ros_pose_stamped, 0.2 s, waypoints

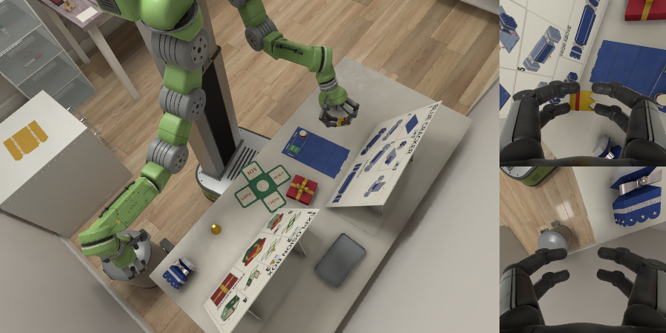R 71 -704 106, 0 0 -100, 85 -52 0, 40, tips 18 -28 130, 18 28 130, -18 28 130, -18 -28 130. L 493 17 158, 51 -23 -83, -86 -21 -47, 14, tips 18 19 129, 18 -11 127, -18 -26 130, -18 25 130. Base. Camera 586 -673 1183, -27 35 -90, 88 46 -9
right_pose: {position: {x: 0.0707, y: -0.7045, z: 0.1057}, orientation: {x: -0.871, y: -0.491, z: -0.001, w: 0.000}}
right_gripper: {position: 0.0396}
right_thumb: {thumb_x: 0.0184, thumb_y: -0.0278, thumb_z: 0.1302}
right_index: {index_x: 0.0184, index_y: 0.0278, index_z: 0.1303}
right_middle: {middle_x: -0.0184, middle_y: 0.0283, middle_z: 0.1305}
right_ring: {ring_x: -0.0184, ring_y: -0.0279, ring_z: 0.1304}
left_pose: {position: {x: 0.4934, y: 0.0172, z: 0.1580}, orientation: {x: -0.724, y: 0.624, z: -0.281, w: 0.085}}
left_gripper: {position: 0.0140}
left_thumb: {thumb_x: 0.0184, thumb_y: 0.0186, thumb_z: 0.1285}
left_index: {index_x: 0.0184, index_y: -0.0114, index_z: 0.1271}
left_middle: {middle_x: -0.0184, middle_y: -0.0256, middle_z: 0.1302}
left_ring: {ring_x: -0.0184, ring_y: 0.0253, ring_z: 0.1299}
base: {forward: 0.0000, left: 0.0000, turn_left: 0.000}

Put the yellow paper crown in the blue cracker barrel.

right_pose: {position: {x: 0.0707, y: -0.7048, z: 0.1055}, orientation: {x: -0.871, y: -0.491, z: -0.001, w: 0.000}}
right_gripper: {position: 0.0403}
right_index: {index_x: 0.0184, index_y: 0.0280, index_z: 0.1304}
right_middle: {middle_x: -0.0184, middle_y: 0.0292, middle_z: 0.1308}
right_ring: {ring_x: -0.0184, ring_y: -0.0277, ring_z: 0.1303}
left_pose: {position: {x: 0.4935, y: 0.0169, z: 0.1579}, orientation: {x: -0.724, y: 0.624, z: -0.281, w: 0.086}}
left_gripper: {position: 0.0135}
left_index: {index_x: 0.0184, index_y: -0.0108, index_z: 0.1271}
left_middle: {middle_x: -0.0184, middle_y: -0.0170, middle_z: 0.1278}
left_ring: {ring_x: -0.0184, ring_y: 0.0173, ring_z: 0.1276}
base: {forward: -0.0277, left: -0.0097, turn_left: 0.110}
